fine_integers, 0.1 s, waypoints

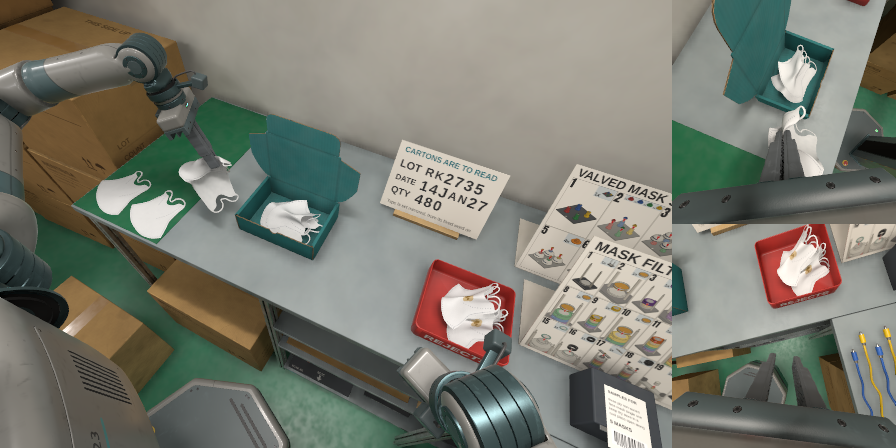R 501 -245 160, 20 15 -97, 9 -99 -14, 31. L 469 434 182, 21 -23 -95, -55 -83 8, 2. Base. Camera 296 -205 750, 42 43 -80, 77 -63 7
50101,-24466,16028,-29781,-1065,-3038,3079,46917,43399,18169,28337,-8259,3958,208,0,0,0

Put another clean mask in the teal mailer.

50046,-24525,16070,-29786,-1057,-3170,3079,52775,34757,18169,27606,-13203,5967,432,-5,-22,-5
